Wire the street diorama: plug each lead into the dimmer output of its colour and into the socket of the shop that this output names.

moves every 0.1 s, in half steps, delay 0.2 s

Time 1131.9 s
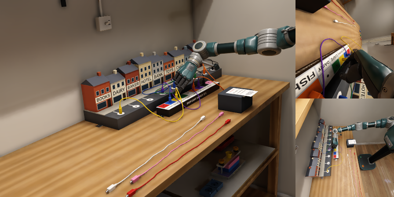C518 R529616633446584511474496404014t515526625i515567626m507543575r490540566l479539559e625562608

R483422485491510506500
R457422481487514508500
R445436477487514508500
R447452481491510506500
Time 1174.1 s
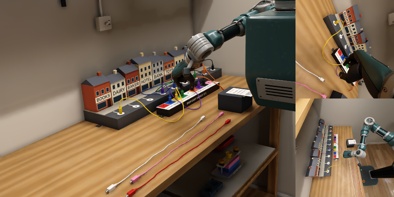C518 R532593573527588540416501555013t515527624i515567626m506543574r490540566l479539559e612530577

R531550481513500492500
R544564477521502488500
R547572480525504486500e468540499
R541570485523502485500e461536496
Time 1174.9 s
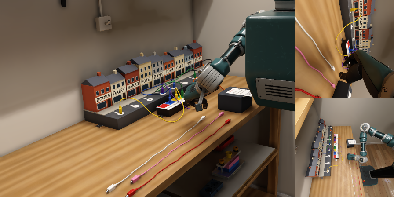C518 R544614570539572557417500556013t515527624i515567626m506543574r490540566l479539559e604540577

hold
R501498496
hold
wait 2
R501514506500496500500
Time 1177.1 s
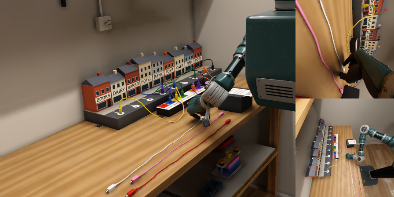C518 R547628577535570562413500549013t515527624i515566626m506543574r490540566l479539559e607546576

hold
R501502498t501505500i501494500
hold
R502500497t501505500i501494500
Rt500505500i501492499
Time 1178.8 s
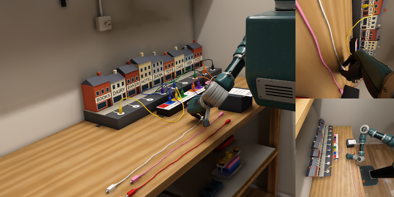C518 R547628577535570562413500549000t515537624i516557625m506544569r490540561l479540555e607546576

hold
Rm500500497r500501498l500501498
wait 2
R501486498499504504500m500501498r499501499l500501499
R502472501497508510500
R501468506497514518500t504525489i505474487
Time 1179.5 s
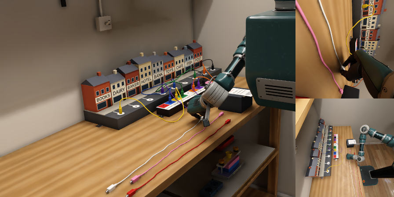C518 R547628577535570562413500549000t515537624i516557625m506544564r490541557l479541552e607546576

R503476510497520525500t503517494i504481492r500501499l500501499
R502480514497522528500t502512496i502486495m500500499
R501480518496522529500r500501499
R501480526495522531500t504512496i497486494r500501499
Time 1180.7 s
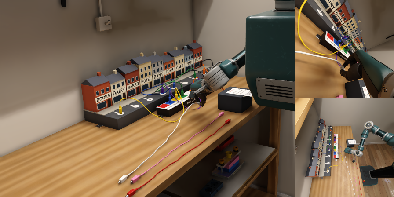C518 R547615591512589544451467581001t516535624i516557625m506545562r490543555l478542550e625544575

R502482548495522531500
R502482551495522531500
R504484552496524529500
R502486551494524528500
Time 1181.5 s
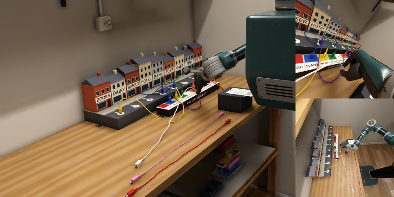C518 R547609613486592538497462592001t516535624i516557625m506545563r490543555l478542550e632542574

R503492544496524529500
R502494541496522529500
R502496538495522531500
R500500534495524531500
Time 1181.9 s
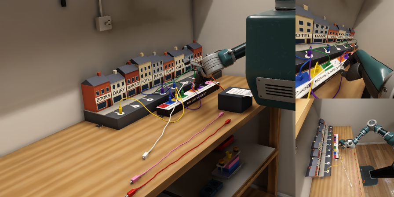C518 R547607623473588538520467592001t516535624i516557625m506545563r490543555l478542550e633543574

R499500532496524529500e488502503
R500502524496522529500
R499504522496522529500
R501508516494522528500
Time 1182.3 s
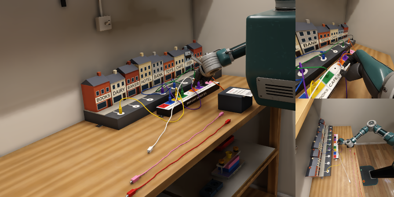C518 R547607631461582540542477588001t516535624i516557625m506545563r490543555l478542550e632544574

R497508510494520525500
R499508504496516519500
R499506502499512514500
R500502500500506507500
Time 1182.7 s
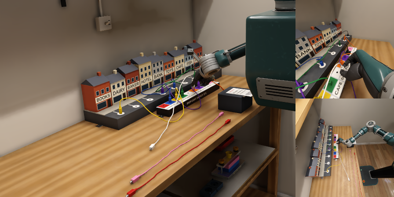C518 R547608636451575544558490581001t516535624i516557625m506545563r490543555l478542550e630545574

hold
hold
hold
hold
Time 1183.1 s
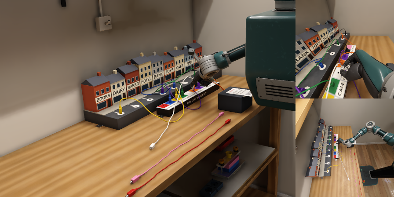C518 R546609636449572546563495578001t516535624i516557625m506545563r490543555l478542550e629547574

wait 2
R490506507498500503500t501514495
R477512518495500504500
R473516520
R479514515496500502500
R490514507
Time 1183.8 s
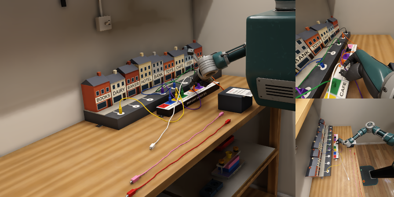C518 R544611638447572545563497578000t515536624i516557625m506545563r490543555l478542550e627547574

R497512500
R500512497
R500510497
hold
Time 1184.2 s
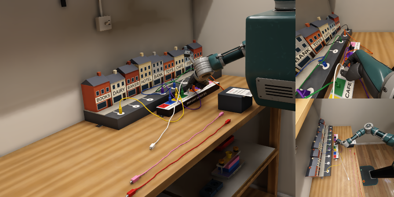C518 R541614641447572544563499578000t515536624i516557625m506545563r490543555l478542550e623549575

Rt502516494i503483493
R501504496t503519493i504480492
Rt503522491i504478490
Rt503525489i503475488
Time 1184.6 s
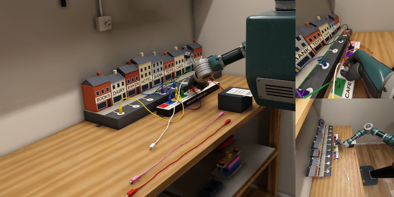C518 R541615641447572544563499578000t515536624i516557625m506545563r490543555l478542550e623550575

Rt503528488i499473486
Rt505529487i503471485
Ri505472486
R500504497
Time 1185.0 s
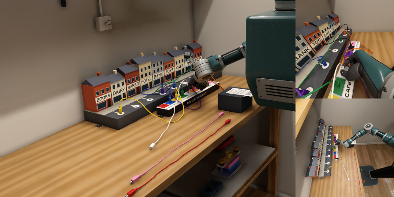C518 R541615641447572544563499578000t514536624i517556625m506545563r490543555l478542550e623550575

R501510496500500503500
R502518494503500507500
R502522494
R499522494e493506500
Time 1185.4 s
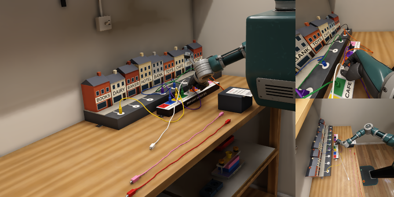C518 R541615641446572544563499578000t515536624i516557625m506545563r490543555l478542550e623550575

R496520495e489502502
R496518495
hold
hold
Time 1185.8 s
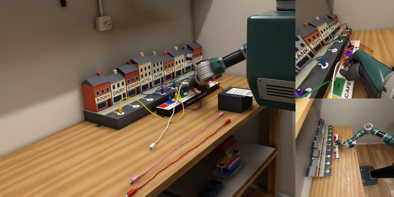C518 R542617641444569546563500578000t518537624i516557625m506545563r490543555l478542550e623551575

R495518494501500496500t501533483i507466481
R494520491504500495500t501534482i507465480
R494522491i508465479
R495524494500498497500t501534482
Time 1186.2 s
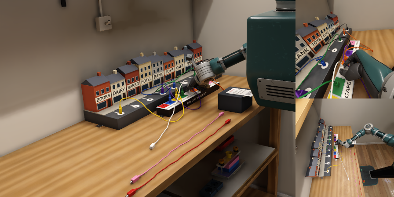C518 R542617641445569546563499577000t519537624i516557625m506545563r490543555l478542550e622551575

hold
hold
R495520494
hold
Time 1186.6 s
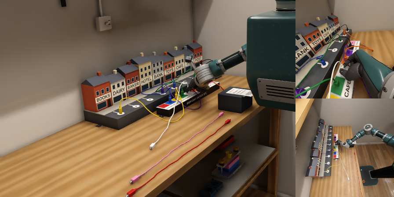C518 R541618641446569548563496577000t519537623i516557625m506545563r490543555l478542550e622552575

R496512495
R498506496
R500498497
R501492496
R501492496
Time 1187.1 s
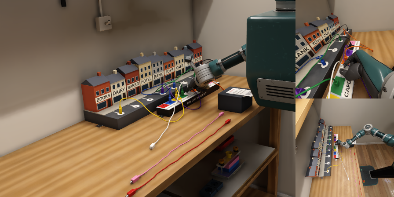C518 R541618641446569547563496577000t519537623i516557625m506545563r490543555l478542550e622551575

R501492496t502532484i507467481
Rt501525489i505474487m500500499
Rt501523490i505475488
Rt501526488i505472486
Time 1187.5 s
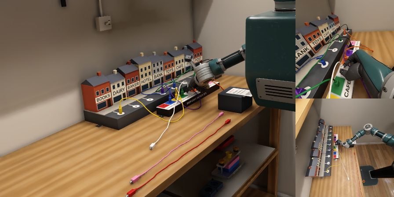C518 R541617641446570547563497578000t518537624i516557625m506545563r490543555l478542550e623551575

Rt502530485i506468483
Rt504535481i508464479m500500501
R500496497
R500500497t502527488i505472486
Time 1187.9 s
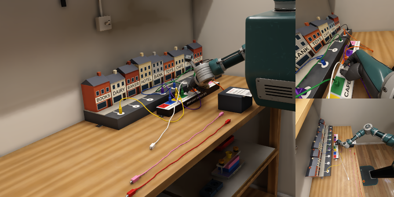C518 R541617640446570547563497578000t517537624i516557626m506545562r490543555l478542550e623551575

Rt501510497i502490497m500500499
Rt500499500i501500500m500500499
Rt500499500i500501500
Rt500498500i500501500
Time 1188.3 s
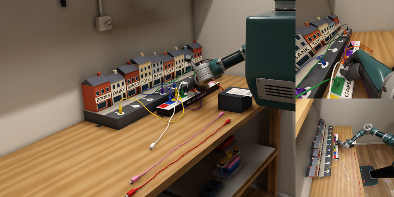C518 R541617640446570547563497578000t518536624i516558626m507545562r490543555l478542550e623551575

Rt500498500i500502500
R502500497t499494500i499505499m500500502r500499502l500499501
Rt498492500i499508499m500500504r500497503l501497503
Ri499506499m500497506r500499505l500498504
Rm500500505r500499504l501498506
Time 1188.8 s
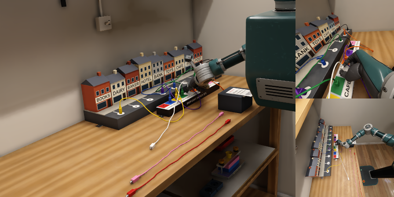C518 R541618640446570547563497578006t517533624i516562626m507545562r490543556l478542550e623551575

R502496497i500501500m500500503r500500507
R512478487500498500500m500500502l501500504
R521460478500494500500t499501500i500499500m500500506r500500504l500500503
R518450479500484500500t499504500i500497500
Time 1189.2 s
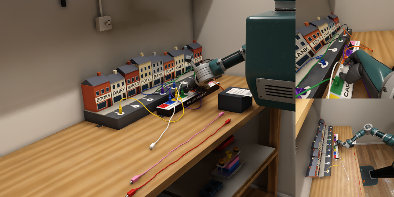C518 R541618640446570547563497578014t516526624i515568625m507544568r490540562l479539557e623551574

R509454481500474500500t501516496i502485496m500500501r500500498l500500499
R500458483500466500500t500501500i500499500m500500501r500500501l501500500
R495462479500462500500t500496501r500500501
R492464474500460500500l500500501
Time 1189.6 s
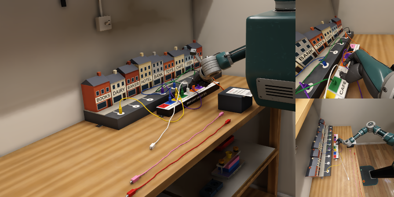C518 R544609637441570541554497584007t515532623i516563624m507544573r490540565l478539559e632546573

R489468467500460500500i499503501
R487470461500460500500
R485472457500462500500t500499500
R481476451498462499500
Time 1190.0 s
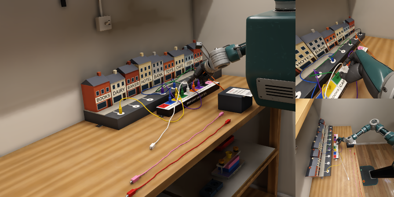C518 R542602631433570523529497596012t515528624i515566625m507544574r490540566l479539559e641542571

R480480446498460499500
R478482442499460502500
R477486439499460502500
R475490435500462500500
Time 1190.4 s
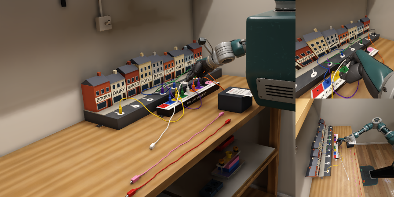C518 R538597621430571503502498600013t515527624i515566625m507544574r490540566l478539559e647539569

R472490433500462500500
R470492429498462499500
R471496427498460499500e490486507
R471500424500460500500
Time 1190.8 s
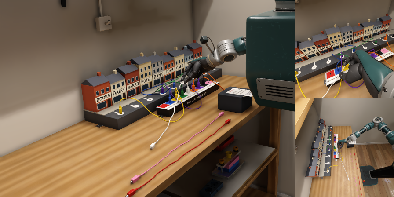C518 R533595608431571483474498597013t515527624i515566625m507544574r490540566l478539559e648538568

R469502423500462500500
R469506420500462500500
R467506419500460500500
R467508419500460500500
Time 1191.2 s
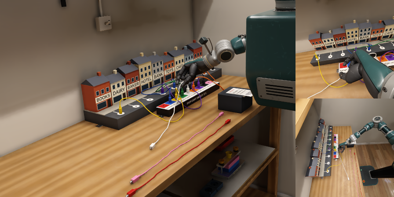C518 R527595592439571465449499586013t515527624i515566625m507544574r490540566l478539559e646536570

R467510419498460499500
R467514419498460499500
R469514420500460500500
R469516423500462500500
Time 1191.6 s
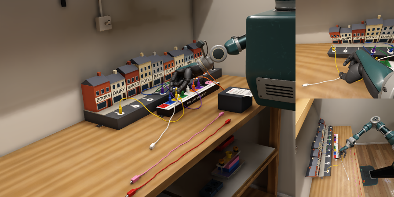C518 R520597576452571449427500568013t515527624i515566625m507544574r490540566l478539559e639536572

R470518426500462500500
R468522425500462500500e447532508
R468528422500464500500e441532507
R468538415500474500500e442526505
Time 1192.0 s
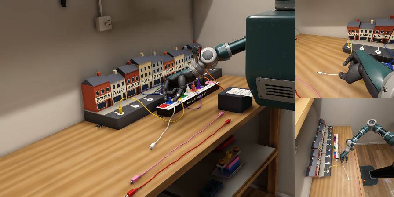C518 R514601561468571437411500545013t515527624i515566625m507544574r490540566l478539559e630542575

R467546412500486500500e446522503
R471556417e448526500
R476562431e451528496
R485556452500500500500e465530494
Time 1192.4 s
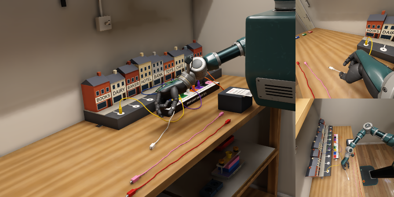C518 R508609544481571432404500527013t515527624i515566625m507544574r490540566l478539559e618547576

R491544471e479524495
R498524486e491518496
R500508493e498506499
Re503502500
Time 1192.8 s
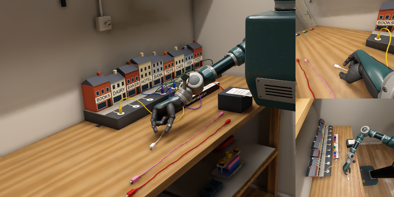C518 R504620533482571432404501527013t515527624i515566625m507544574r490540566l478539559e610553575

R500498497
hold
hold
hold
R491502486500508500500
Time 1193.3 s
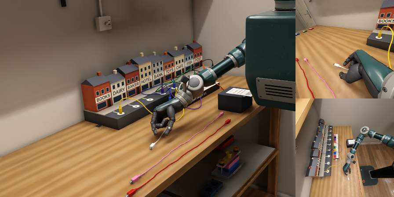C518 R503621533481571432404500527013t515527624i515566625m507544574r490540566l478539559e609553575

R480504473500516500500
R474504464499518502500
R476506468500518500500e400414494
R483512475501516498500e416444486
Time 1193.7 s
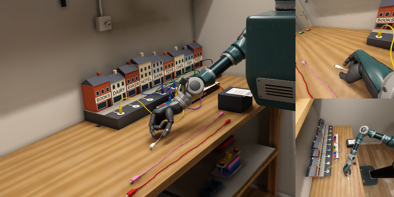C518 R501622530476570433406500533013t515527624i515566625m507544574r490540566l478539559e604548576

R489518482503512500500e445474487
R492520484502508501500e471506492
R492522484e486522495
R495518486e497524498
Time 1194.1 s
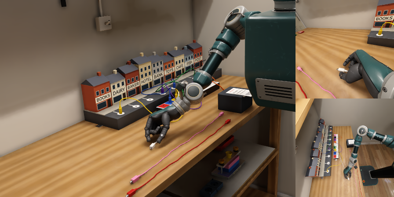C518 R496625526469571436409499542013t515527624i515566625m507544574r490540566l478539559e586535574

R499508492e498512499
hold
hold
hold
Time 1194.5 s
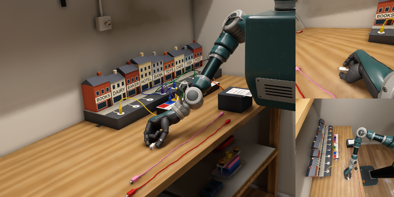C518 R495628524469571436410499544013t515527624i515566625m507544574r490540566l478539559e584538573

Ri500499500
R500500497t500505500i500495500
hold
Ri501495500
Rt500504500i501494500
Rt500504500
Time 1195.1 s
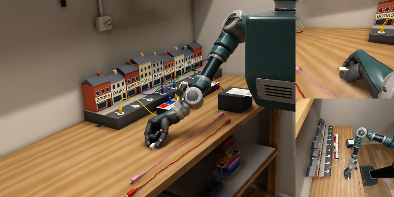C518 R495628524469571436410499544008t515531624i515563626m507544574r490540566l478539559e584538573

Ri500494500
Rt500501499i500497499
Rt500505498i501493497m500500498r500500498l501500499
Rm500500497r500500497l501500497
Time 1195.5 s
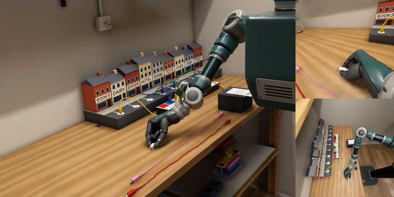C518 R495628524469571436410499543002t516534625i516558626m507544574r490540566l478539559e584538573

Ri501496499m500500497
Rm500500497r500500497
Rt500505499m500500497l500501498
Rr500501498
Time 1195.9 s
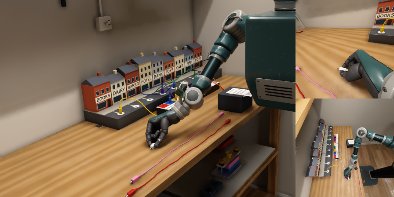C518 R495628524469571436410499544002t515533624i516557625m507544571r490540564l479539557e584538573

hold
hold
Rt501506499i501493498
Rt501510497i501489496m500500499r500500498l500500499
